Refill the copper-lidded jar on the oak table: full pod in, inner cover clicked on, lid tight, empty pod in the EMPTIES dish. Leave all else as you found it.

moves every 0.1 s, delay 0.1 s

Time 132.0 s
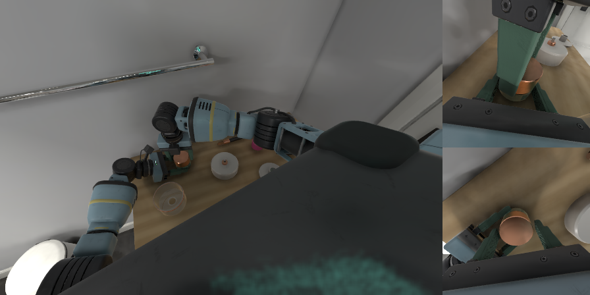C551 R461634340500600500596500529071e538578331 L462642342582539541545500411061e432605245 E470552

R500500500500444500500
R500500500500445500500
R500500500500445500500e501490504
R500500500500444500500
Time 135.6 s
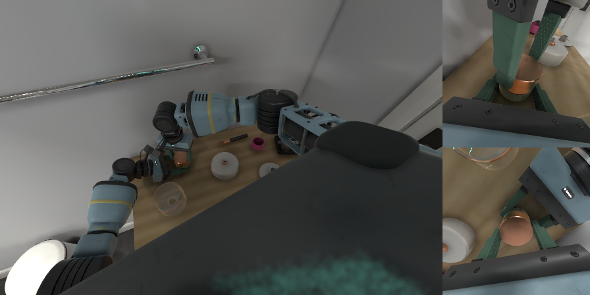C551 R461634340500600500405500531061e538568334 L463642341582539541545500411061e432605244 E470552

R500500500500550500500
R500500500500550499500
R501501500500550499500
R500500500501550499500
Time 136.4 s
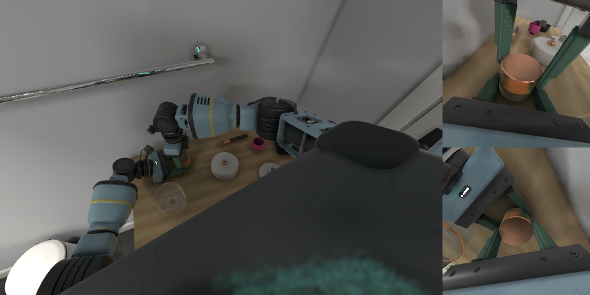C551 R461634340499600500522500598061e539573333 L463642342582539541545500411061e432605245 E470552

R500500500500550499500
R501500500501550500500e500505498
R501500500501551500500
R501500500500548499500
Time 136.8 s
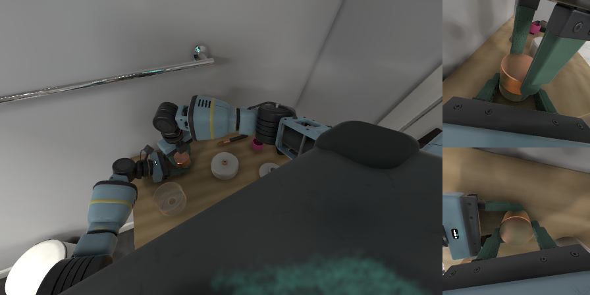C551 R461634340499600500582501557061e539576331 L462642342582539541545500411061e432605245 E470552

R500501500500537499500
R500500500500525499500
R501500500500519499500
R501500500500518499500
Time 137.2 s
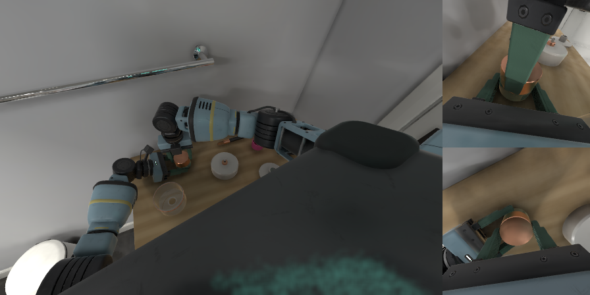C551 R461634341500600500598501517061e538579330 L462642342583539541545500411061e432605245 E470552

R500500500500519499500
R500500500500518499500e499500500
R500500500500518499500
R501500500500519499500
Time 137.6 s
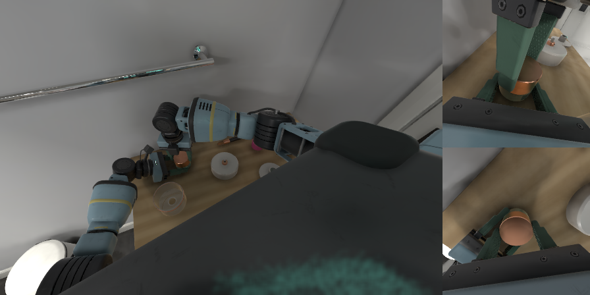C551 R461634340500600500600500491061e538580330 L462642342583539541544500410061e432605245 E470552

R500500500500519499500
R500500500500518499500
R500500500500514500500
R500500500500499500500 L500500500500500500500
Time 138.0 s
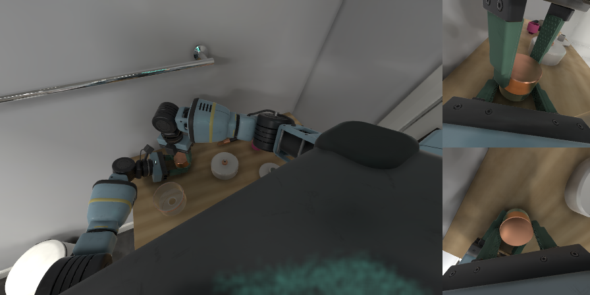C551 R461634340500600500595500469061e538581329 L462642341583539539543500410061e432604246 E470552

hold
hold
hold
hold
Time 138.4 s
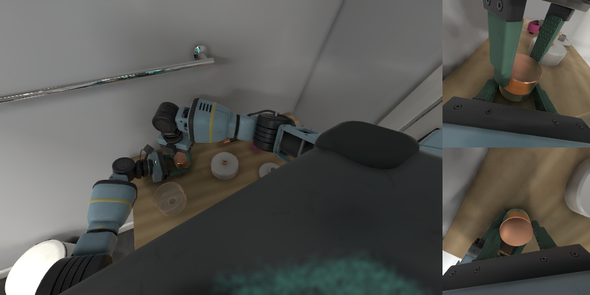C551 R461634340500600500596500473060e538581329 L462642341583539540544500410061e432605245 E470552

hold
hold
hold
R500500500500505500500
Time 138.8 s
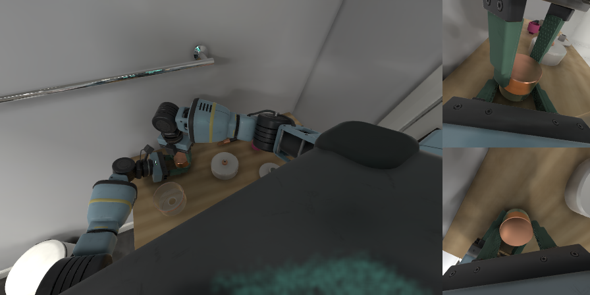C551 R461634340500600500596500473060e538581329 L462642341583539540544500410061e432605245 E470552

R500500500500510500500
R500500500500508500500
R500500501500505500500
R500500501
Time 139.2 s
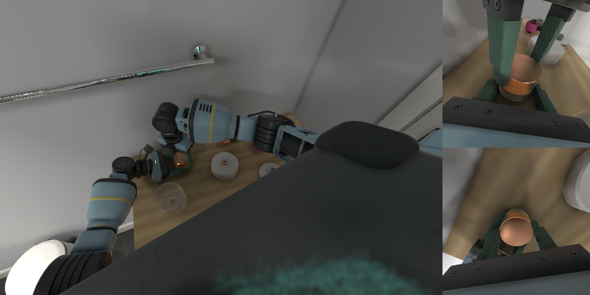C551 R461634340500600499594500466060e538581329 L463642341584539538541500409061e432603247 E470552

hold
hold
hold
hold
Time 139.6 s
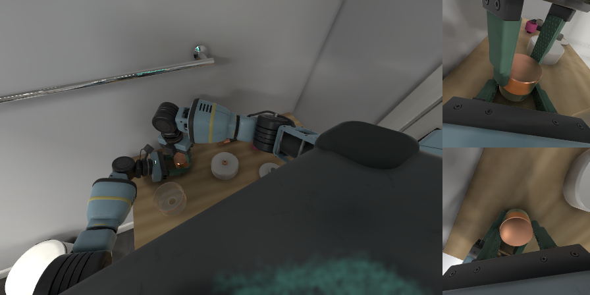C551 R461634340500600499594500466060e538581329 L463642341584539537541500409061e432603247 E470552

hold
hold
hold
hold
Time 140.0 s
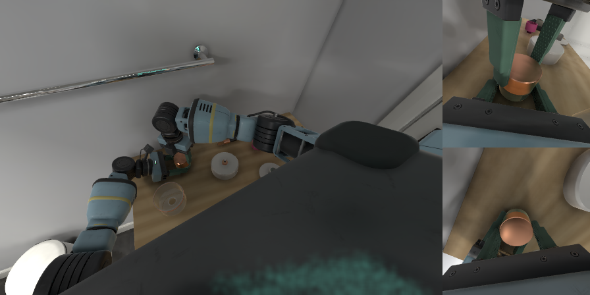C551 R461634340500600499594500466060e538581329 L463642341584539537541500409061e432603247 E470552

hold
hold
hold
R500500501500503500511 L500500501500497500525
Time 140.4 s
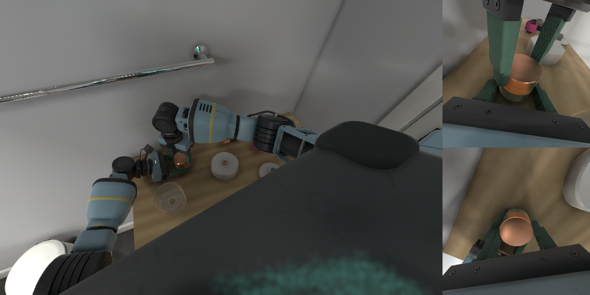C551 R461634340500600499594500466060e538581329 L463642341584539537541500409061e432603247 E470552

hold
hold
hold
hold
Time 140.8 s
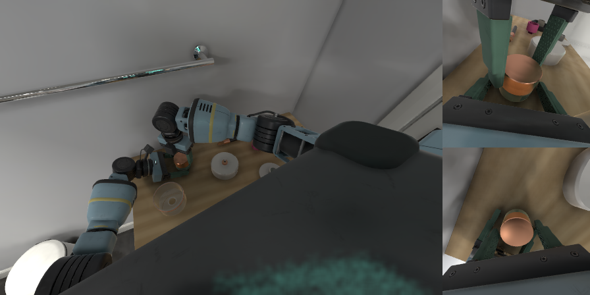C551 R461634340500600499593500464071e538581329 L463642341583539539543500410086e432604246 E470552

R500496500 L496498499
R500492500 L492496497
R500483500 L485493493
R500476498500500500515 L480491490
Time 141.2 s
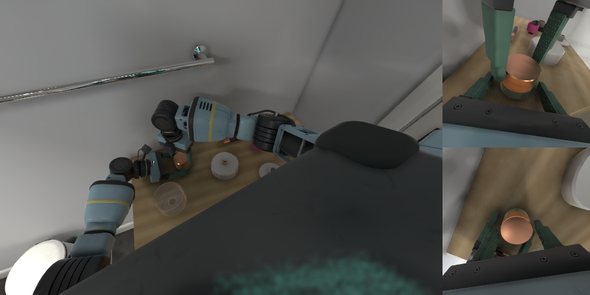C551 R461631340500600499593500464071e538580329 L459641340583539540543500410086e430605243 E470552

R502471493 L479487490
R506471485 L480484491
R509472477e509491507 L482478492
R511474472e511485510 L484474493
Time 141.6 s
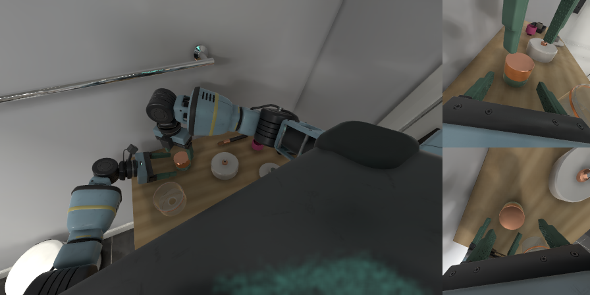C551 R464618334500600500593500464086e540577332 L451633336583539540543500410086e424606239 E470552

R510480475e509482510 L488478494
R508486482e506483508 L492484497
R504493490e503490504 L496492499
Re501496502
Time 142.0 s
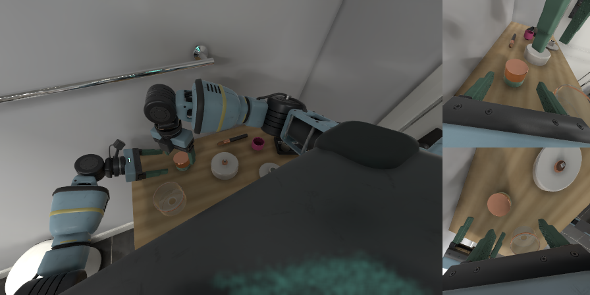C551 R467612327500600500593500464086e543570335 L447626334583539540543500410086e421606237 E470552

R500500500500500500500 L500500500
hold
hold
hold
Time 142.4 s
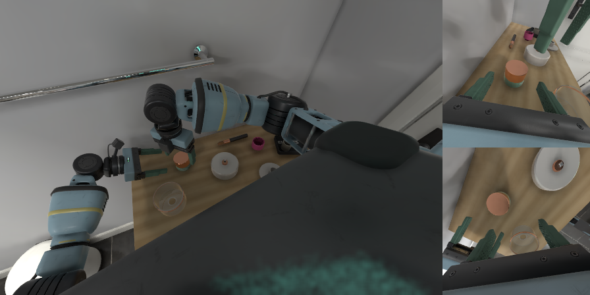C551 R467611326500600500593500463086e543570335 L447626334583539540543500410086e421606237 E470552

hold
hold
hold
hold
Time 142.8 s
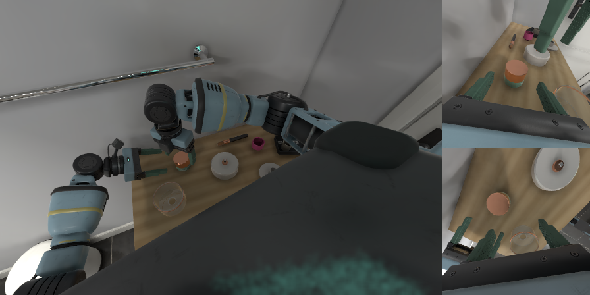C551 R467612326500600500593500464086e543570335 L447626334583539540543500410086e421606237 E470552

hold
hold
hold
hold
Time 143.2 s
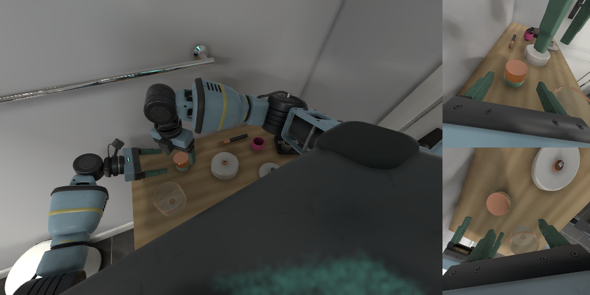C551 R467612326500600500593500464086e543570335 L447626334583539540543500410086e421606237 E470552

hold
hold
hold
hold
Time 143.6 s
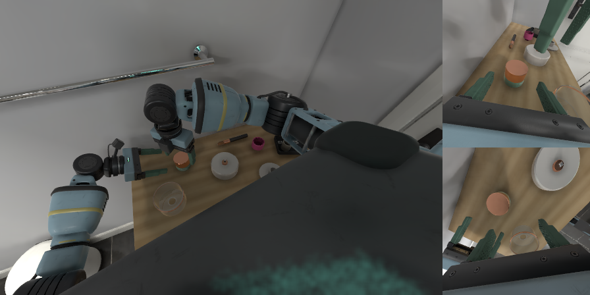C551 R467612326500600500593500464086e543570335 L447626334583539540543500410086e421606237 E470552

hold
hold
hold
hold
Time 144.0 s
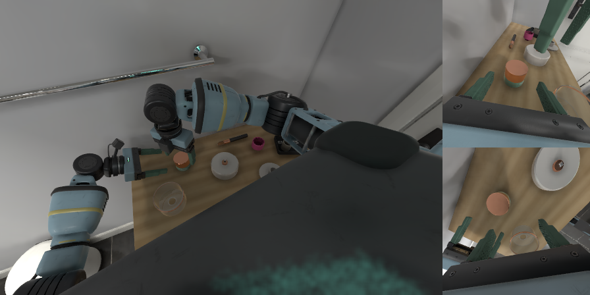C551 R467612326500600500593500464086e543570335 L447626334583539540543500410086e421606237 E470552

hold
hold
hold
hold
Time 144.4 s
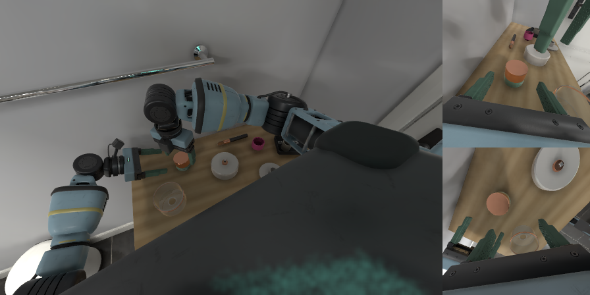C551 R467612326500600500593500464086e543570335 L447626334583539540543500410086e421606237 E470552

hold
hold
hold
hold
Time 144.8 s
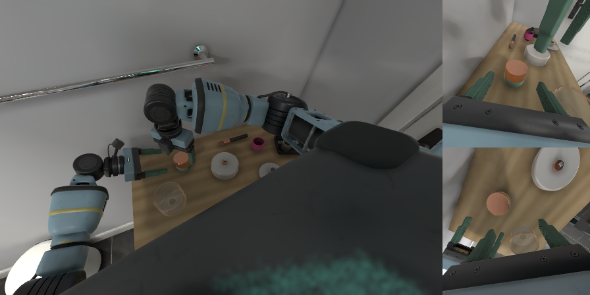C551 R467612326500600500593500464086e543570335 L447626334583539540543500410086e421606237 E470552

hold
hold
hold
hold
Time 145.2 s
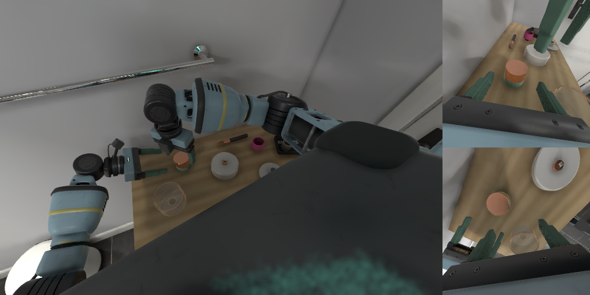C551 R467612326500600500593500464086e543570335 L447626334583539540543500410086e421606237 E470552

hold
hold
hold
hold
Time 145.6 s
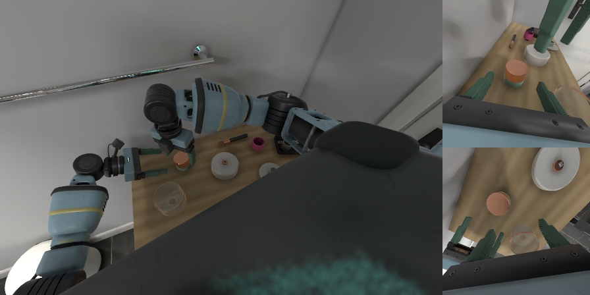C551 R467612326500600500593500464086e543570335 L447626334583539540543500410086e421606237 E470552

hold
hold
hold
hold
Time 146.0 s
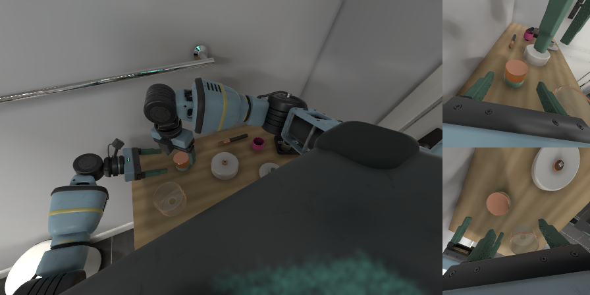C551 R467612326500600500593500464086e543570335 L447626334583539540543500410086e421606237 E470552

hold
hold
hold
hold
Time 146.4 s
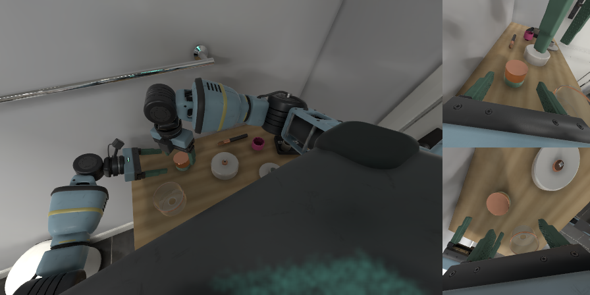C551 R467612326500600500593500464086e543570335 L447626334583539540543500410086e421606237 E470552

hold
hold
hold
hold
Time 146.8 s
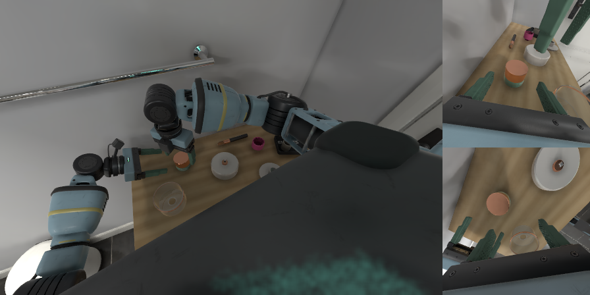C551 R467612326500600500593500464086e543570335 L447626334583539540543500410086e421606237 E470552

hold
hold
hold
hold
